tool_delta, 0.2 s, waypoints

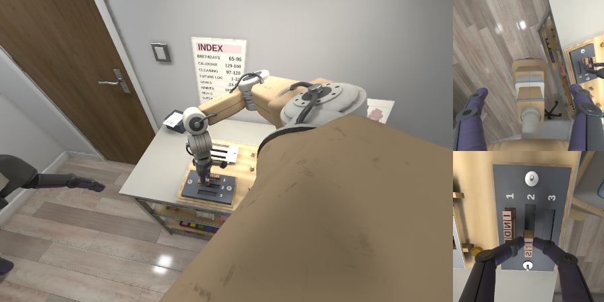R -82 617 357, 1 100 0, -18 1 -98, 8, tips 0 -13 145, 0 12 146. L -287 289 88, 0 100 0, 50 0 87, 126, tips 0 75 146, 0 -74 147. Base. Head -60 50. Camera 698, 0 77 64, 100 0 0

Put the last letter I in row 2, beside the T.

R500500505500499500492t500512495i500482492 L499501500 B500500500 E501500
